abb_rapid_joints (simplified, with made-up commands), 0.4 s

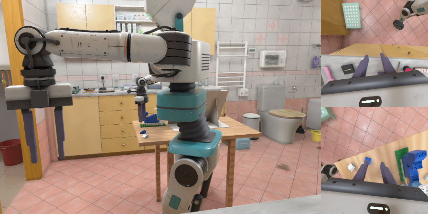R joints 71 63 -89 104 -103 77 36, 428 -328 87, 0 -1 -100, 10 -99 1, 46. L joints 81 122 -78 96 95 -94 -71, 168 661 261, 0 0 -100, -71 -70 0, 46. Torso joints 386. Base. Camera -278 1032 475, 38 -90 -19, -92 -38 -1
T_ROB_R: MoveAbsJ [70.8,62.9,-88.9,103.9,-102.8,76.9,36.4], v10, fine, tool0;
T_ROB_R: g_MoveTo 46.2;
T_ROB_L: MoveAbsJ [80.9,121.7,-77.9,95.9,95.1,-93.8,-70.7], v10, fine, tool0;
T_ROB_L: g_MoveTo 46.1;
Set_torso [386.3];
Set_base [0.0,0.0,0.0];

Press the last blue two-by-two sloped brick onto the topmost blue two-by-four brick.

T_ROB_R: MoveAbsJ [66.3,60.2,-90.2,105.9,-107.6,73.5,51.5], v150, fine, tool0;
